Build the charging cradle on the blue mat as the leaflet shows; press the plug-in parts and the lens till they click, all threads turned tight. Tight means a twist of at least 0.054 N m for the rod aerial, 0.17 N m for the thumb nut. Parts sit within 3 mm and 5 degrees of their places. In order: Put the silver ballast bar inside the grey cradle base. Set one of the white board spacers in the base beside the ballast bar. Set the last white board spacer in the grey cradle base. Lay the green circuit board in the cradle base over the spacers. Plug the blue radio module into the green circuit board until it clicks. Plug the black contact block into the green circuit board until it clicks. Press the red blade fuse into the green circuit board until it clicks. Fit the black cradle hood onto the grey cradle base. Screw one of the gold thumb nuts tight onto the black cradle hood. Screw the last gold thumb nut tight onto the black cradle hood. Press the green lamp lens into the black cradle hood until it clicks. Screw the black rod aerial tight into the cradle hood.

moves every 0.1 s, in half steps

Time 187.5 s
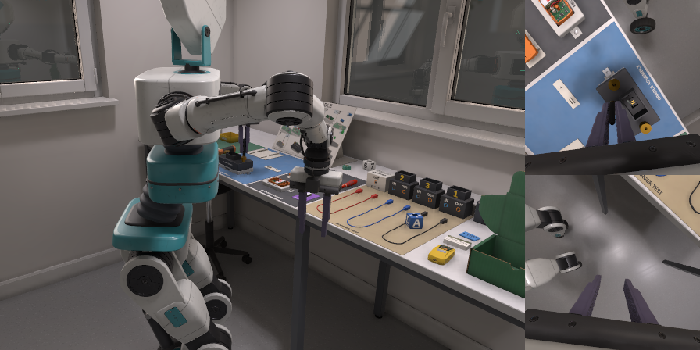C519 R536639513500600500594500465048e512538450 L481641715500600500401500488012e413565684

L504500498500606500500
L504500498500606500510e500500500
L504500498500606500509
L502500499500590500500
L502500499500516500500
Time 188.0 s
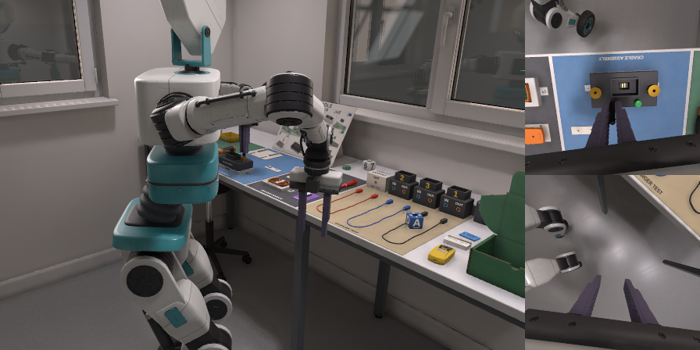C519 R536639513500600500594500465048e512539449 L481641715500600500433500574013e414564684

L502500499500436500500e500504500
L500498500500400500500
L500498500500394500500e499508498
L500500500500394500500
L500502500500394500500
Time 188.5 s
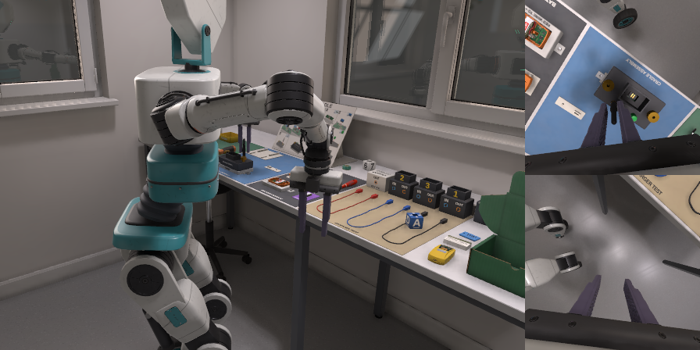C519 R536639513501600500594500465048e512538450 L482640715500600500400500501021e414565684

L497502499500394500500
L500500500500394500500e500506500
L500500500500394500500
L500500500500394500500
L500498500500392500500e500500500
